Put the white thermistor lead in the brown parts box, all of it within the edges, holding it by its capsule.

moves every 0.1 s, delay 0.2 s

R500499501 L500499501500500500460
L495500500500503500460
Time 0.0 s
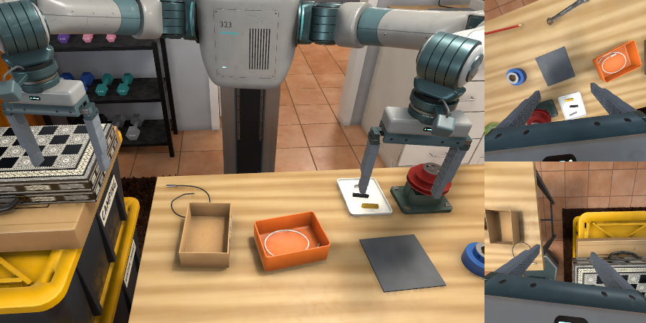C538 R416611386500600500401500511128e372556458 L578619375500600500401500511128e635563437

L488501499499508499460
L475503496499516499460
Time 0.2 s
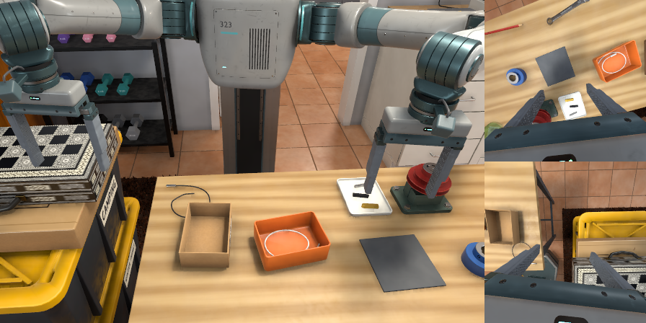C538 R416611386500600500401500511128e372556458 L578619374500600500401500512088e635563437

L461506493498525498460
L450508491497533497460
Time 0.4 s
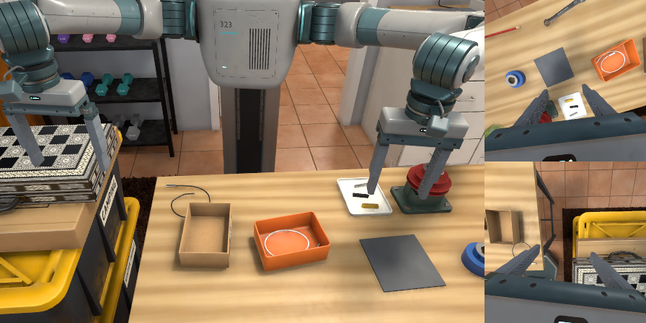C538 R416611386500600500401500511128e372556458 L575620374501600500402501519055e633563435

L441509489497539497500e457500471
L437510489497542497500
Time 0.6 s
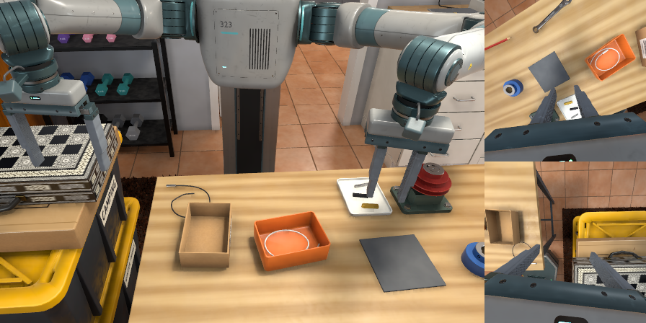C538 R416611386500600500401500511128e372556458 L567621372502600498407502536016e627564431

L435510488497543497500
L435512488496543497500
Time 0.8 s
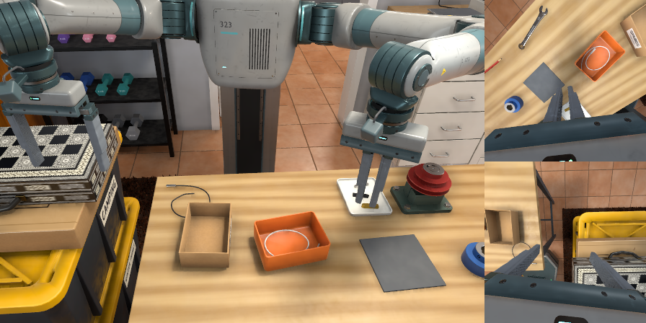C538 R416611385500600500401500511128e372556457 L556623370503600496418505557015e620563426

L434515488496543497500
L439522488496540497500e452511479
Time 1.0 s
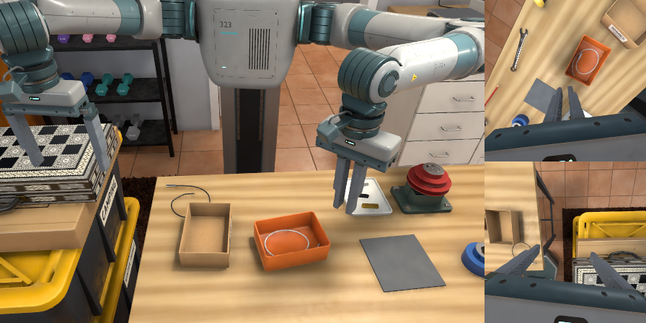C538 R416611385500600500401500511128e372556458 L545625368504600494435507576015e612564422

L445529490497536498500e456514482
L460532493498526499500
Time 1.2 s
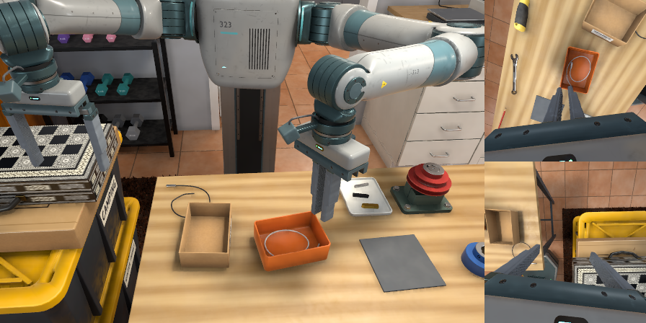C538 R416611385500600500401500511128e372556458 L534629365504600491456510589015e603566418

L477531496498516500500
L491522498
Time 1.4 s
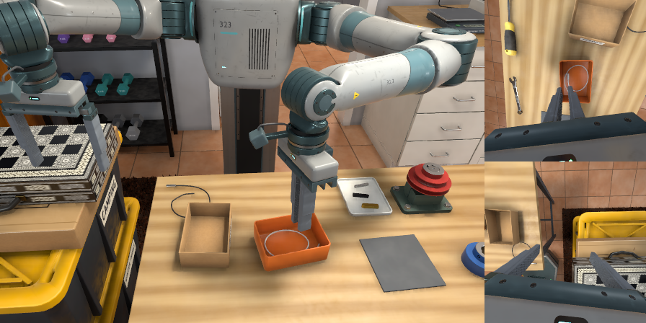C538 R415611385500600500401500511128e372556458 L526634364503599489473511596015e597568415

L498512500
hold
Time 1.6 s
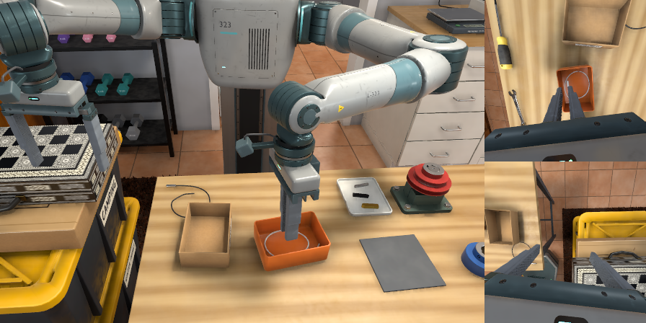C538 R415611385500600500401500511128e372556458 L524639363503599488479512597015e596571415

L501500502500500500500
hold
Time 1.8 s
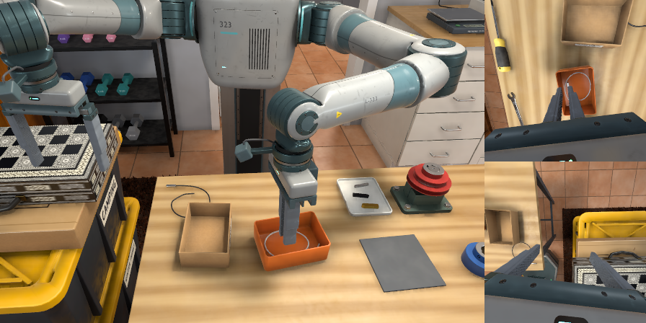C538 R416611386500600500401500511128e372556458 L524640363502599488479512597015e596571414

hold
hold
hold
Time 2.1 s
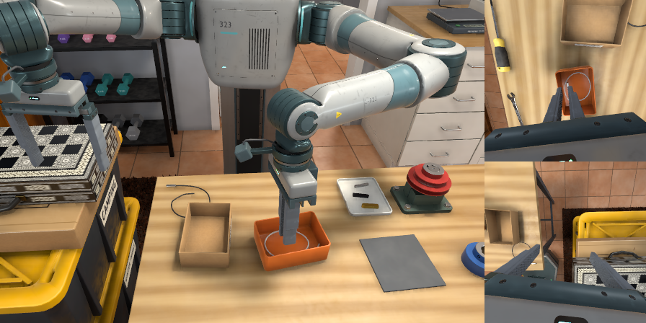C538 R416611386500600500401500511128e372556458 L524640363503599488479512597015e596571414

hold
L501498502
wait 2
L501499501
hold
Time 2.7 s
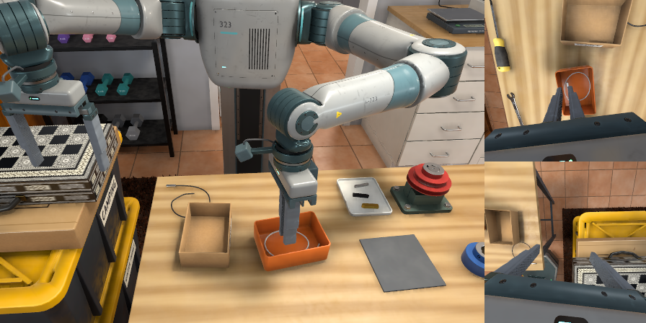C538 R416611386500600500401500511128e372556458 L524640363503599488479512597015e596571415

hold
L502508502
L503517502
L505527503
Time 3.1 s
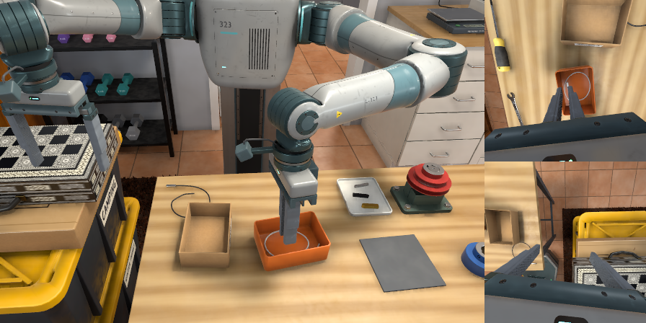C538 R416611386500600500401500511128e372556458 L524640363503599488479512597015e596572415

L505531502
L505529502
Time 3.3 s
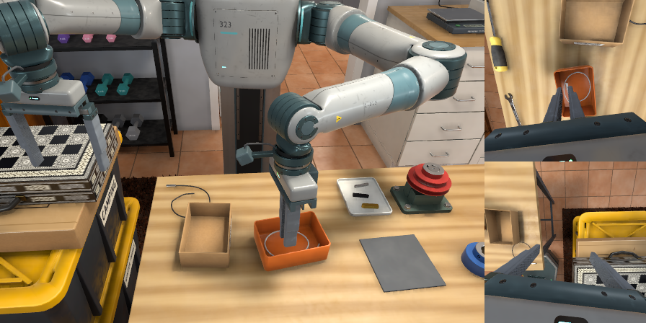C538 R416611386500600500401500511128e372556458 L524645364503599488479512597015e596574415

L503524502
L502517501e498509499
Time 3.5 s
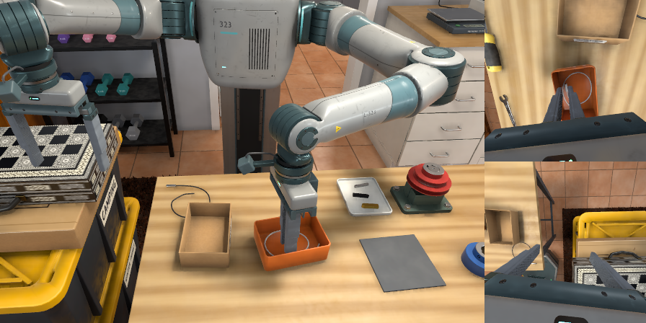C538 R416611385500600500401500511128e372556458 L525650364503599488479512597015e597577415

L501513501e497505499
Le497502499
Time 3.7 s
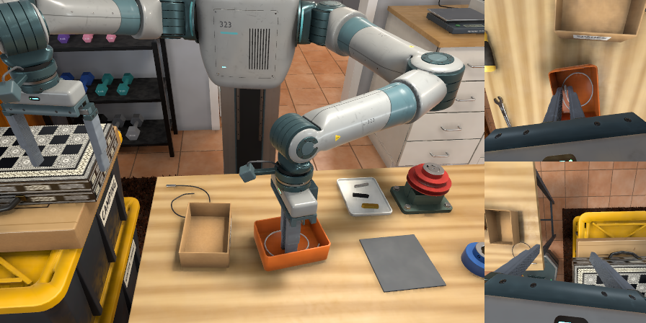C538 R416611385500600500401500511128e372556458 L525654364503599488479512597015e597579415

hold
hold
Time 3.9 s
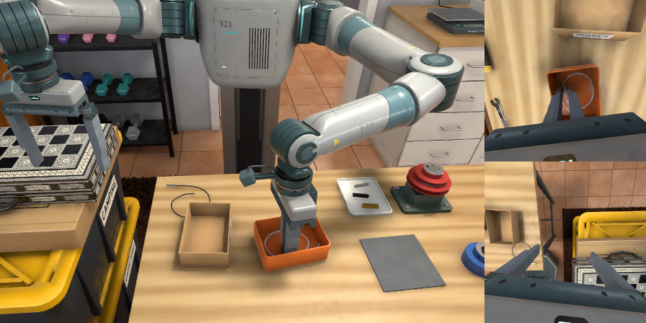C538 R416611386500600500401500511128e372556458 L526656364503599488479512597015e597579415

hold
hold
L501501501
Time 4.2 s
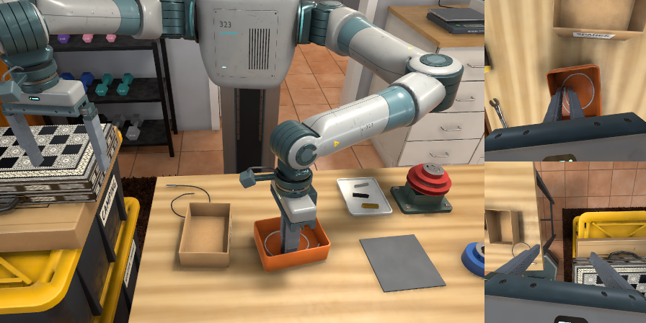C538 R416611386500600500401500511128e372556458 L526656364503599488479512597015e597579415

L501503501
L501505501
L501499501
hold
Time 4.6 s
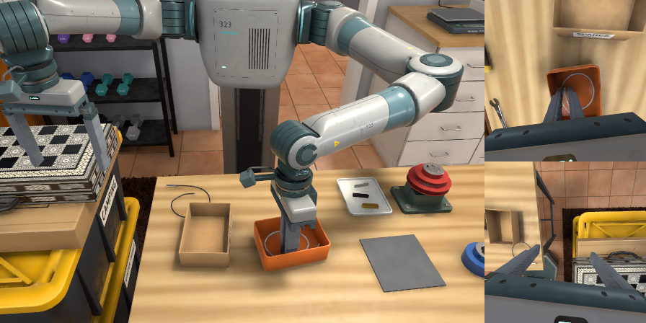C538 R416611386500600500401500511128e372556458 L526656364502599488479512597014e597579415

hold
hold
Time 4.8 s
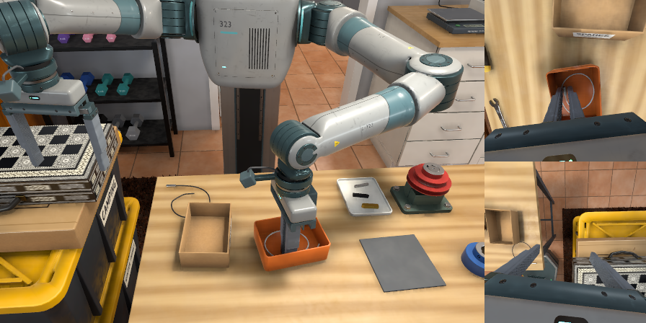C538 R416611386500600500401500511128e372556458 L526656364503599488479512597015e597579415

hold
hold
L500499500500500500494
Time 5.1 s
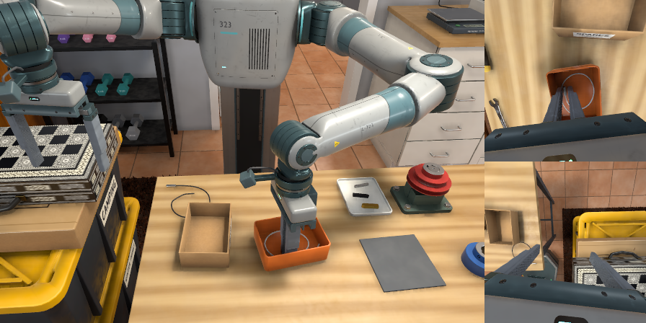C538 R416611386500600500401500511128e372556458 L526656364503599488479512597015e597579415

hold
L500499500500500500497
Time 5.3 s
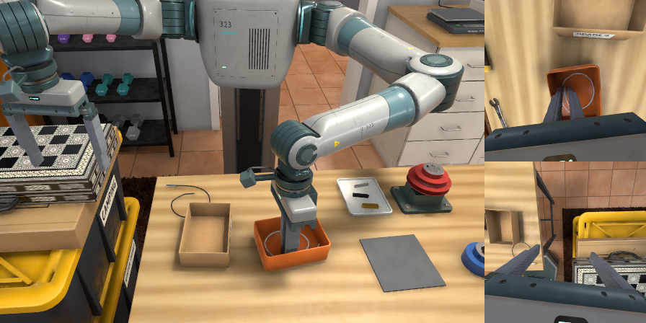C538 R416611386500600500401500511128e372556458 L526655364503599488479512597007e597579415

L500498501
L500492501
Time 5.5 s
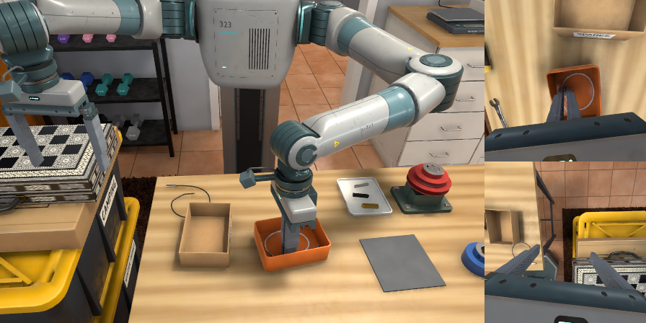C538 R416611385500600500401500511128e372556458 L526656363503599488479512597006e597579414

L500485501
L500474501
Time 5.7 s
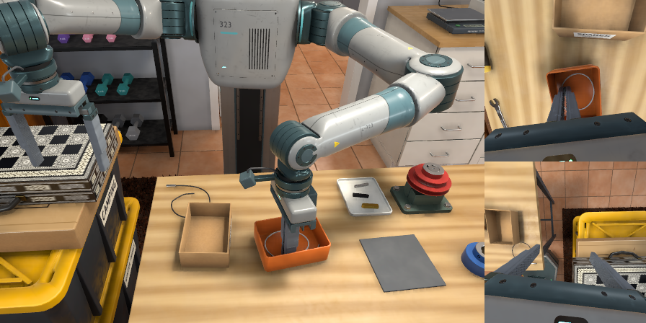C538 R416611385500600500401500511128e372556458 L526655364503599488479512597006e597579414

L501464501
L501452501
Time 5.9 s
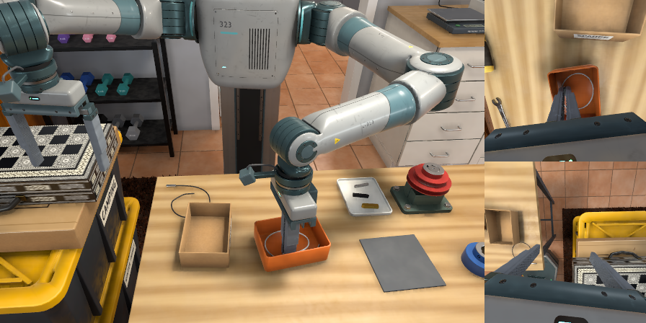C538 R416611385500600500401500511128e372556458 L525652363502599488479512597006e597577415

L501443501500499500500e497469502
L501435501500498501500
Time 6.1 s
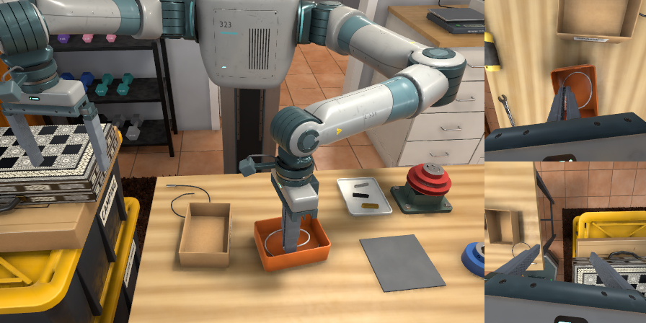C538 R416611385500600500401500511128e372556458 L525644363502599488479512597006e597574415

L500431501
L500429502499498501500
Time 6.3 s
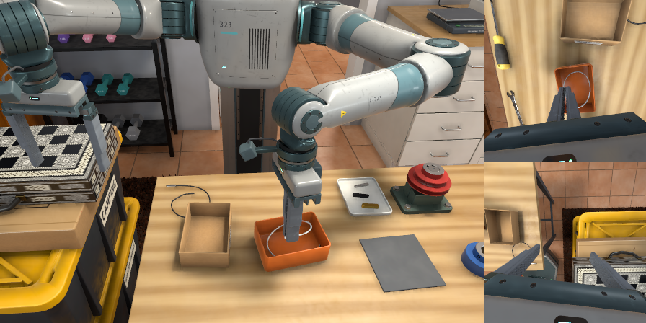C538 R416611386500600500401500511128e372556458 L526634363502599488478512597006e597568415

L499429502499498501500
L498429502499497501500e489464505
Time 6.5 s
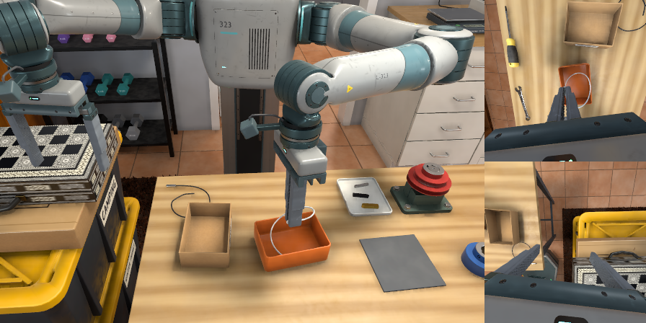C538 R416611386500600500401500511128e372556458 L525622363502599488477512597006e597562416

L492431504500497502500e484464505
L479438508500497502500e475466503
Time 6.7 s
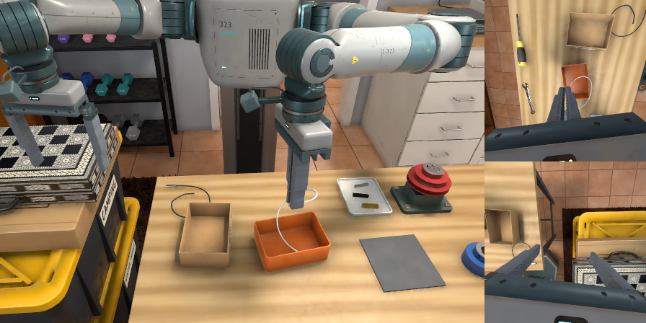C538 R416611386500600500401500511128e372556458 L525610364501599487475513596006e596556417

L464449513500497502500
L449466517499497502500
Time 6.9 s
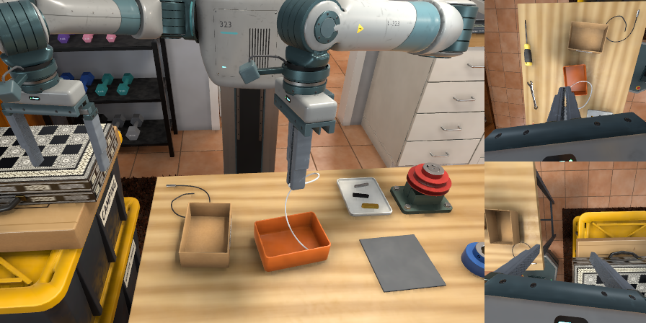C538 R416611386500600500401500511128e372556458 L521597365500599487473512595006e593550418

L440482519499497501500
L438494519499497501500
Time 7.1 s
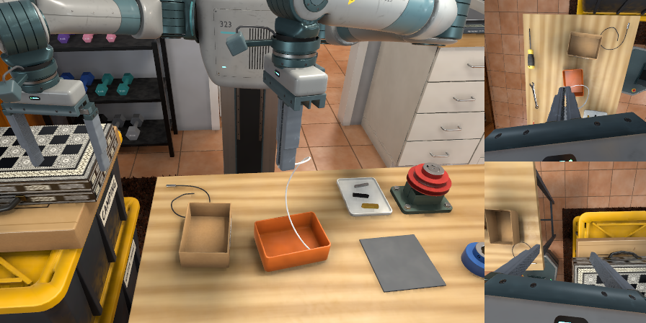C538 R416611386500600500401500511128e372556458 L512592367499599487471512595006e587546418

L442500519500498502500e455496497
L451502517500498502500
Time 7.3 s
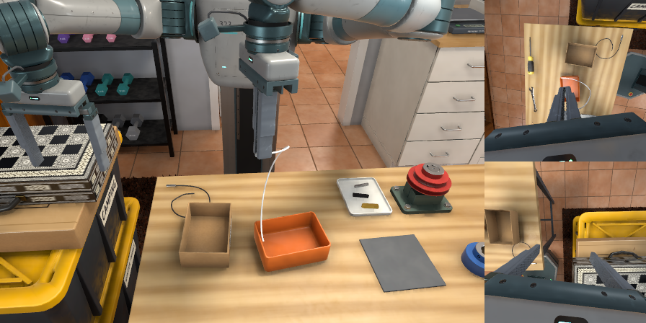C538 R415611386500600500401500511128e372556458 L501591370499599487469513594006e578544417

L460501514
L471500511
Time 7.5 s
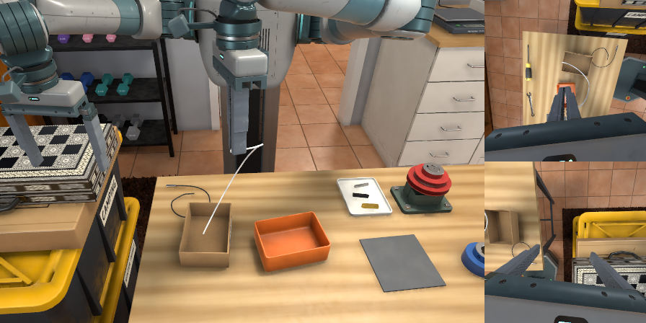C538 R415611385500600500401500511128e372556458 L495591372499599487469512594006e571543417

L480500508499500501500
L490500504
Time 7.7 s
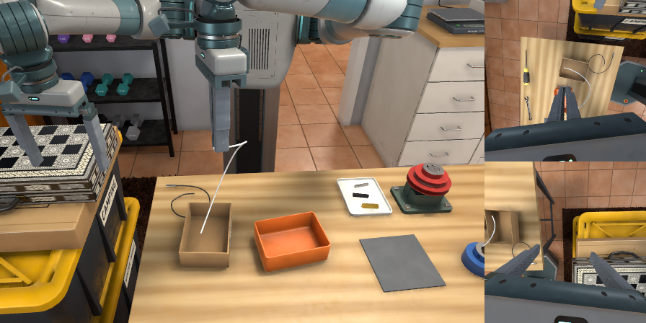C538 R415611386500600500401500511128e372556458 L489591374498599487468512594006e567543417

hold
L500499501
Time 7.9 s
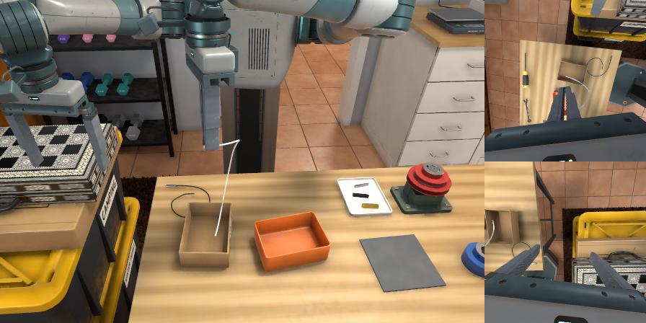C538 R415611386500600500401500511128e372556458 L486592375498599486468513594006e565543417

hold
hold
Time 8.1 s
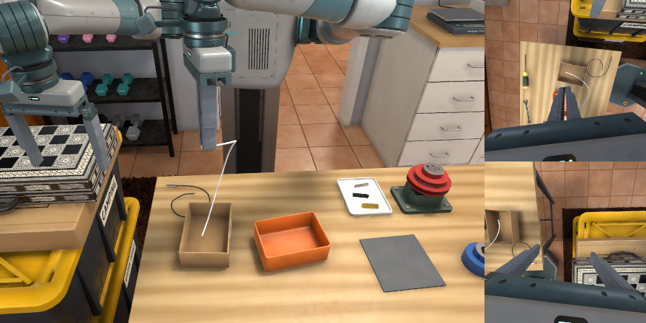C538 R416611386500600500401500511128e372556458 L486592375498599486468513594006e565543417

hold
hold
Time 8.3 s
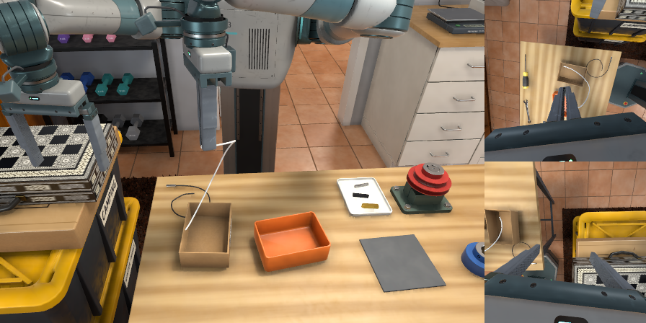C538 R416611386500600500401500511128e372556458 L486592375498599486468513594006e565543417

hold
hold
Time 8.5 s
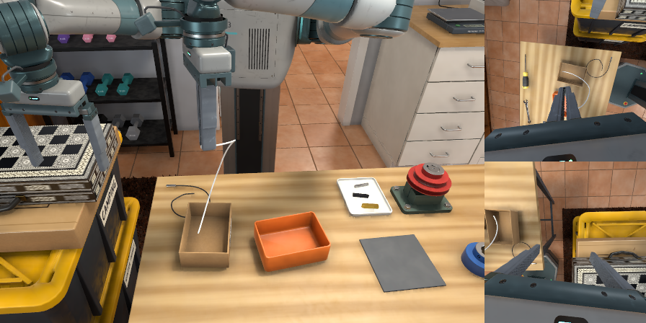C538 R415611386500600500401500511128e372556458 L486592375498599486468513594006e564543417

hold
hold
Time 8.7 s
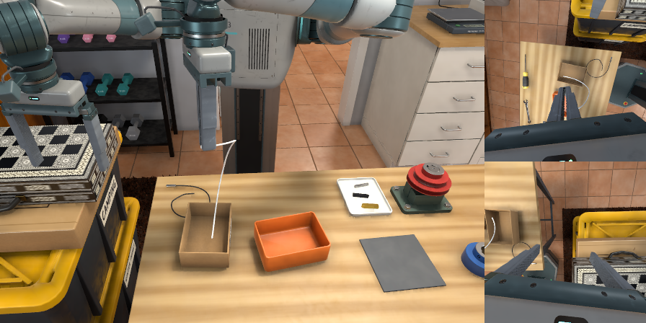C538 R415611386500600500401500511128e372556458 L486592375498599486468513594006e564543417

hold
hold
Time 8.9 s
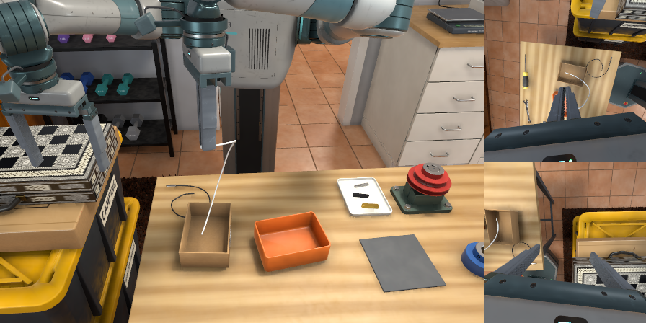C538 R415611386500600500401500511128e372556458 L486592375498599486468513594006e565543417

hold
hold
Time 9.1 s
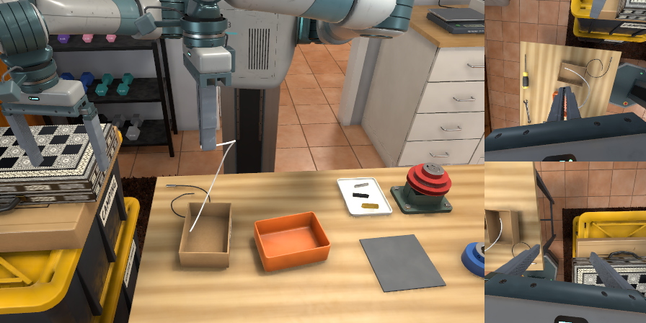C538 R415611386500600500401500511128e372556458 L486592375498599486468513594006e565543417

hold
hold
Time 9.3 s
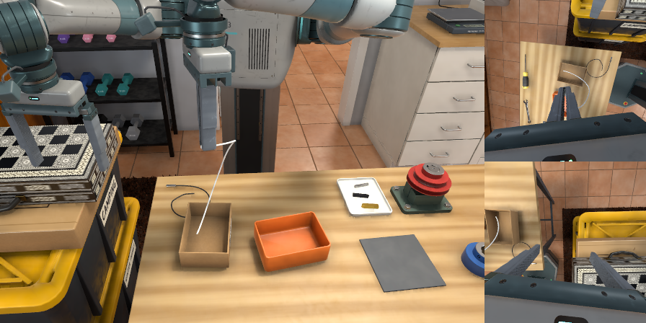C538 R415611386500600500401500511128e372556458 L486592375498599486468513594006e565543417

hold
hold
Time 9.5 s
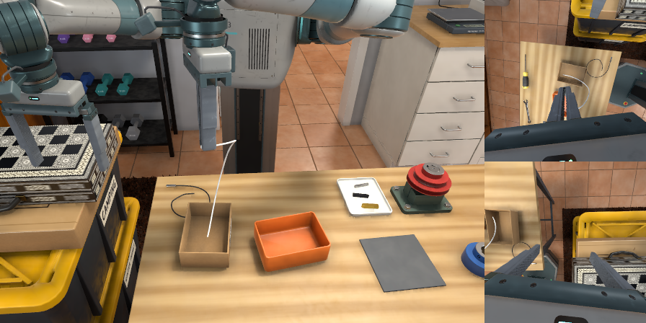C538 R415611386500600500401500511128e372556458 L486592375498599486468513594006e565543417

hold
hold
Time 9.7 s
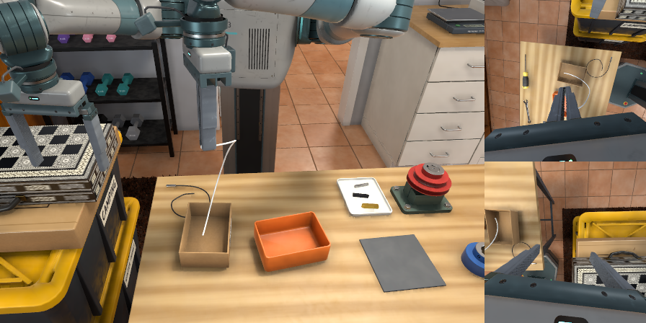C538 R415611386500600500401500511128e372556458 L486592375498599486468513594006e565543417

hold
hold
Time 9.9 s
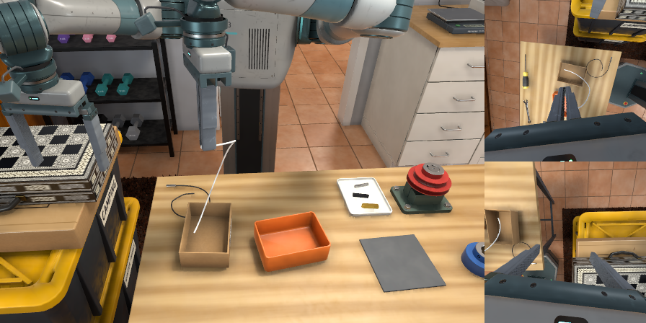C538 R415611386500600500401500511128e372556458 L486592375498599486468513594006e565543417

hold
hold
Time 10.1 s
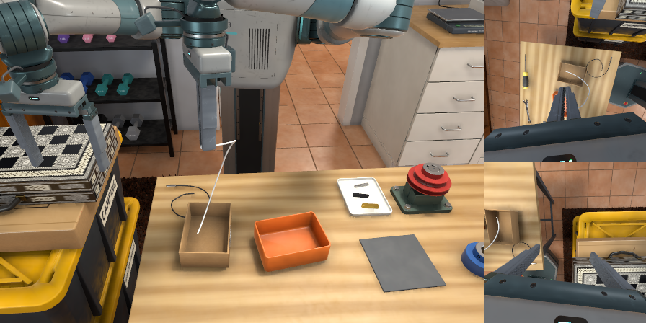C538 R415611386500600500401500511128e372556458 L486592375498599486468513594006e565543417

hold
L501506501
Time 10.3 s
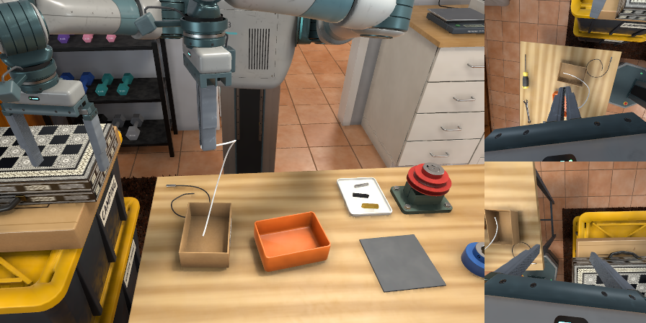C538 R415611386500600500401500511128e372556458 L486592375498599486468513594006e565543417

L501514501
L502525501
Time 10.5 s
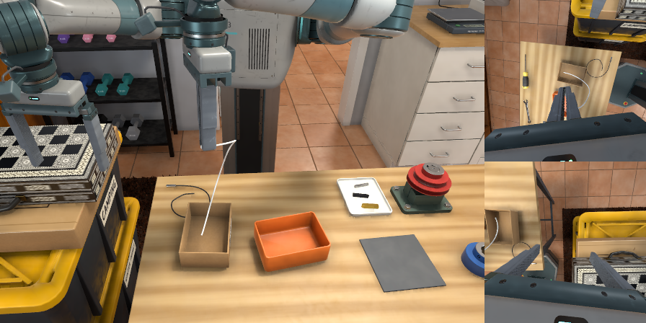C538 R415611386500600500401500511128e372556458 L486592375498599486468513594006e565543417

L502533501
L500537499499501501500e505521493
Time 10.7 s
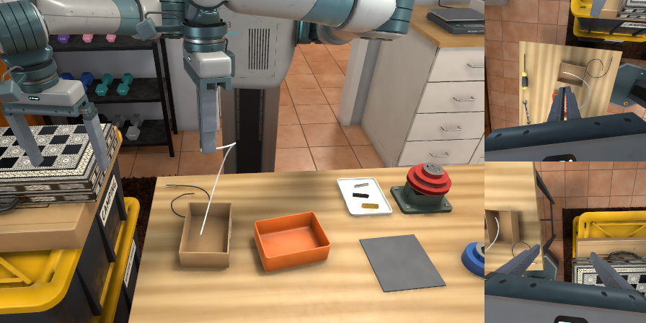C538 R415611386500600500401500511128e372556458 L486596375498599486468513594006e565546416

L498538497499502503500e506522493
L495537493497504504500
